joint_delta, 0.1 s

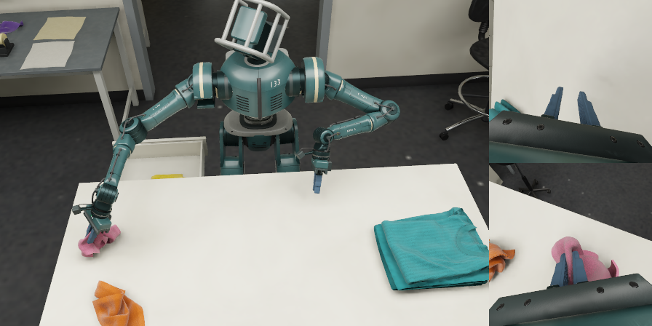R joints 61 59 -58 56 46 -70 -127, 555 -636 882, 25 -47 -85, -81 -57 8, 9. L joints 24 66 -51 144 30 -74 -21, 362 206 873, 54 -14 -83, -84 -1 -55, 29. Torso joints 384. Base. Camera 1593 -52 2281, -70 -1 -71, 3 100 -4

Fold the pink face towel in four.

R502532520552536478490496 L499500500500499500500500 B500500500
